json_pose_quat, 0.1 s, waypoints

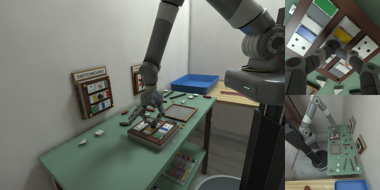R 504 -83 901, 0 0 -100, 100 -3 0, 6, tips 0 -13 176, 30 123 159, 0 16 177, -30 123 159. Base. Camera 532 602 1291, 2 -94 -33, -100 0 -8
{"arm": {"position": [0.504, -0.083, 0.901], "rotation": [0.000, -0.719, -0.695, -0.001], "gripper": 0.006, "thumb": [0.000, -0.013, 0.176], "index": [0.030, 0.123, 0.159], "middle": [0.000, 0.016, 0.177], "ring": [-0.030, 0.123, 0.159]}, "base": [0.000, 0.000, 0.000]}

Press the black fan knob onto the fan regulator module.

{"arm": {"position": [0.505, -0.083, 0.890], "rotation": [0.005, -0.719, -0.695, 0.000], "gripper": 0.000, "thumb": [0.000, 0.001, 0.170], "index": [0.030, 0.118, 0.163], "middle": [0.000, -0.006, 0.168], "ring": [-0.030, 0.117, 0.163]}}
